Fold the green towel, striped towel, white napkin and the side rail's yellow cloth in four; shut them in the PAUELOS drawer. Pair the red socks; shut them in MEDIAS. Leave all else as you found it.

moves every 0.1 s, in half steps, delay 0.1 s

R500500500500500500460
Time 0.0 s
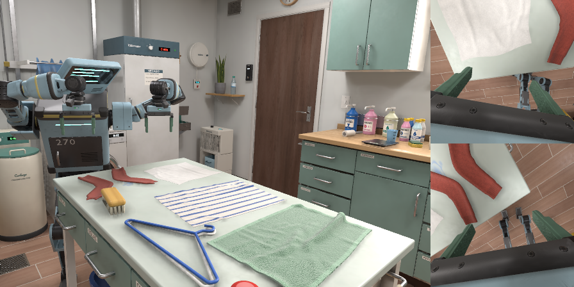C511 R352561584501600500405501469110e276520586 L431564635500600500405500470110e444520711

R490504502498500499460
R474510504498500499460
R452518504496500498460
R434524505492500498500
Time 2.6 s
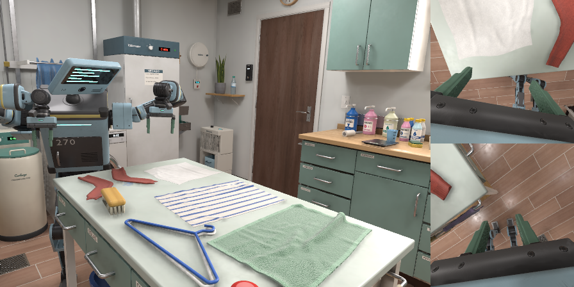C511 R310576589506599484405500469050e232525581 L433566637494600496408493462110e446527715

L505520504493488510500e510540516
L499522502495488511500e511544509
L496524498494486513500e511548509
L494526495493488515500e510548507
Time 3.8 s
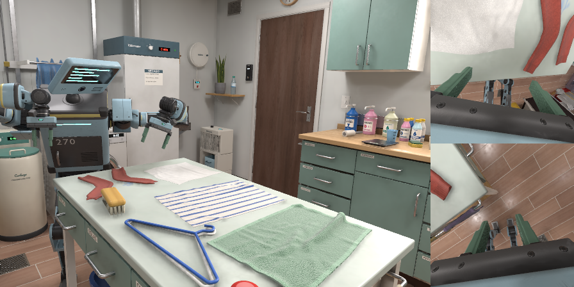C511 R310576589505599484405500469050e232525581 L422581628465592481425460448110e452560708

L436506457499506511500e505534436
L432502456498508508500e502526433
L430498457500508504500e500516428
L426494459499510502500e498508424
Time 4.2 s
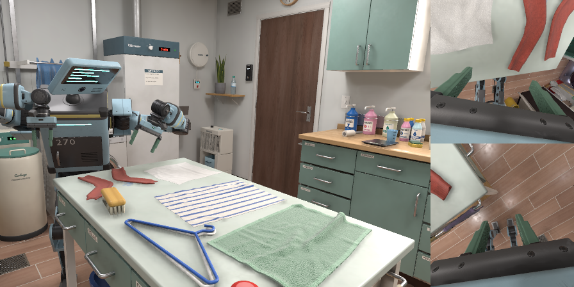C511 R310576589505599484405500469050e232525581 L408582619458589481426454451110e453566693

L425490463500512500500e494500422
L425488467500512496500e491488423
L427488473499510493500e485476423
L427488477501510489500e484472424
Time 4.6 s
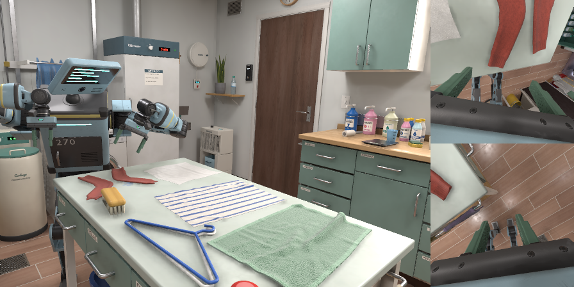C511 R310576589505599484405500469050e232525581 L394581612457589485422455457110e452565680

L430488481500512487500e481464427
L436490486499510484500e479456435
L441490488499508484500e477452441
L449492492499508482500e473452444
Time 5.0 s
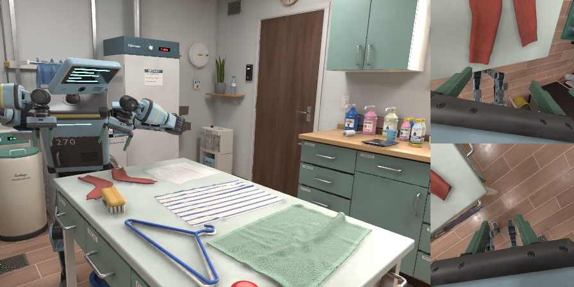C511 R310577589505599484405500469050e232525581 L377578608466593488414464464110e446555661

L454492494498506481500e472446452
Re500498500 L462494496497504479500e471446458
L469496497497504479500e472446465
L474500499498504481500e470448471
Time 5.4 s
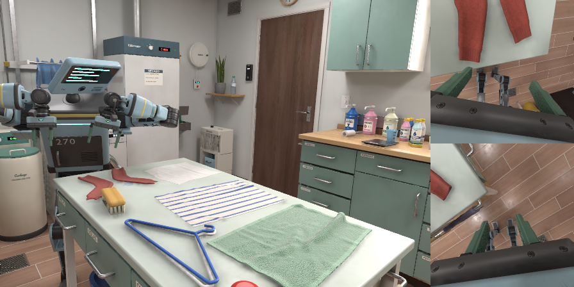C511 R310577589505599484405500469050e232525581 L368577606480597488408478468110e440543651

L478496499497502483500e471452476
L483498499495500482500e472452480
L487500499495500482500e474458484
L492500498496500485500e477466487
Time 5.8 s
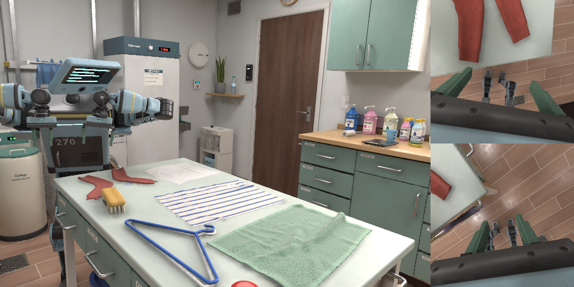C511 R310576589505599484405500469050e232525581 L363577606494599486405490470110e434533647

L494498499497498488500e480468491
L496498500498498490500
L498500499498500490500e483476494
L498500499
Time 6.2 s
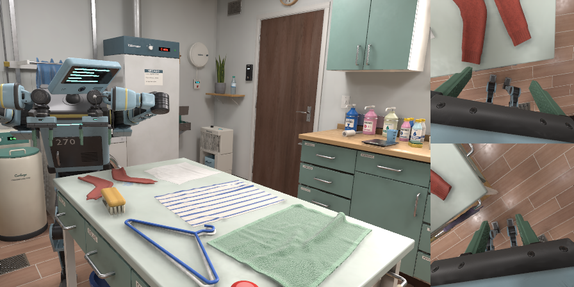C511 R310576589505599484405500469050e232525581 L362577606503599484405498469110e430527645

L498498499499500497500
L500500500
hold
hold
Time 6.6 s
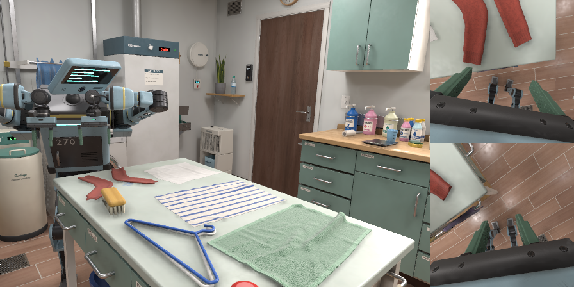C511 R310576589505599484405500469050e232525581 L362577606505598483405500469110e430526645

hold
B500501501
B501504504
B504508510
B506513516
B507518521
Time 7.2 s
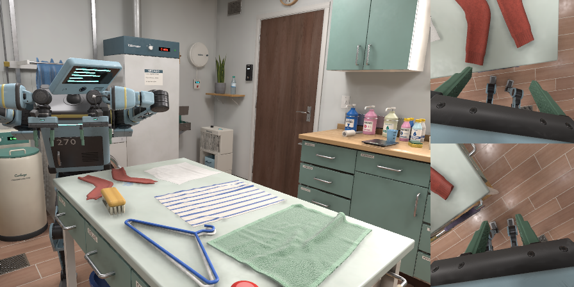C511 R314576589506599484406500467050e239525579 L366576607506598484405500467110e434526648

B509523526
B511527532
B512530536
B512533538
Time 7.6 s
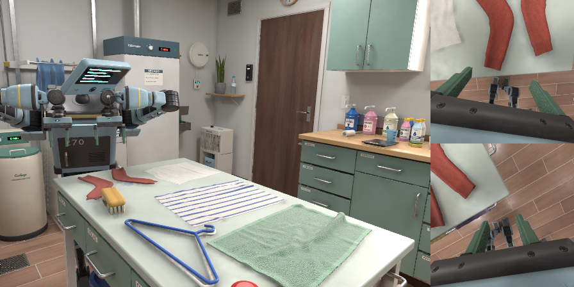C511 R334576589507599485409500459050e262525573 L384576612507598484409500459110e450526660

B513535541
B513536543
B514538544
B514538544
